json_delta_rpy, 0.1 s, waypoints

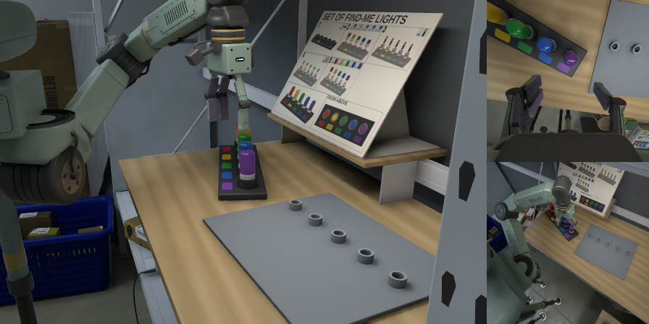R 576 28 162, 1 0 -100, 33 -94 1, 89. Base. Camera 426 -828 376, 19 92 -33, 98 -20 -1

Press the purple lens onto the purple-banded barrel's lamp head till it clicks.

{"arm": {"position": {"x": -56.9, "y": -8.6, "z": 20.0}, "rotation": {"roll": 0.0, "pitch": 0.6, "yaw": -0.1}, "grip": 1.00}, "base": {"forward": -0.2, "left": 0.1, "turn_left": 0.0}}
